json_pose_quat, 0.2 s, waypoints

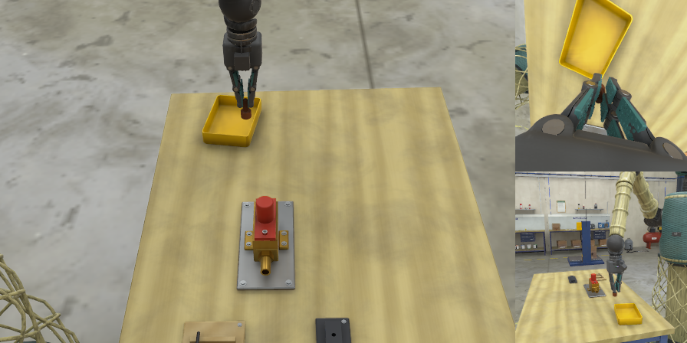R 760 -126 135, -1 0 -100, 77 -63 -1, 11. Base. Camera 15 -1209 1026, 44 62 -65, 79 -61 -5
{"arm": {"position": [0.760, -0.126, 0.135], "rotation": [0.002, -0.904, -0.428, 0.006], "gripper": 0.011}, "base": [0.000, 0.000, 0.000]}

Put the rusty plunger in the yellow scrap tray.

{"arm": {"position": [0.770, -0.076, 0.131], "rotation": [0.003, -0.904, -0.427, 0.004], "gripper": 0.000}}
